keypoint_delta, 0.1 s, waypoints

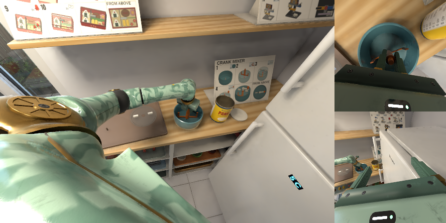R 447 35 -23, 18 29 94, 96 -25 -10, 110. L 125 548 494, 19 94 28, 83 -1 -56, 21. Base. Head 40 49. Camera 646, 0 75 66, 100 0 0

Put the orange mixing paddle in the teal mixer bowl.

R500501499 L501505501482501509515500487 B500500499 E498500
